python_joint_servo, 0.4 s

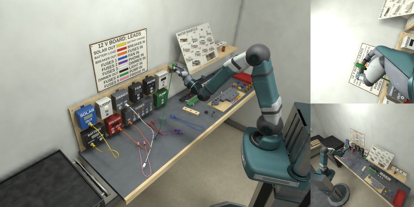R joints 23 17 131 -83 110, 580 -194 1412, 81 27 53, 31 -95 0, 2, tips 18 34 106, 18 57 108, 7 46 62. Torso joints 777. Base. Camera 375 929 1951, 21 -79 -57, -97 -26 0
arm.servo_j([0.405, 0.300, 2.291, -1.457, 1.924])
arm.gripper.move(0.002)
arm.move_thumb(0.018, 0.034, 0.106)
arm.move_index(0.018, 0.057, 0.108)
arm.move_middle(0.007, 0.046, 0.062)
torso.move(0.777)
base.move(0.000, 0.000, 0.000)

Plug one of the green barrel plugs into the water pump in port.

arm.servo_j([0.406, 0.075, 2.220, -1.160, 1.923])
arm.gripper.move(0.000)
arm.move_thumb(0.020, 0.041, 0.104)
arm.move_index(0.020, 0.049, 0.103)
